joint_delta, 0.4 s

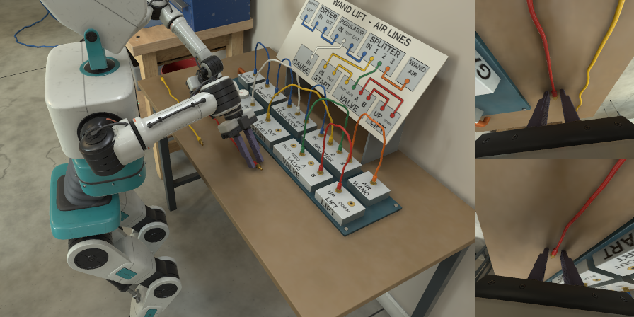R joints 102 -10 -124 79 -91 87 -34, 492 -50 817, 29 -50 -82, 86 50 0, 31. L joints 106 45 -130 110 -97 94 -15, 388 378 817, -13 56 -82, -97 -22 1, 27. Torso joints 302. Base. Camera 128 -1056 1783, 21 71 -67, 96 -28 0

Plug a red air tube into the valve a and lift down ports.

R500500500499500500499469 L500500500500500500500473 B500500500
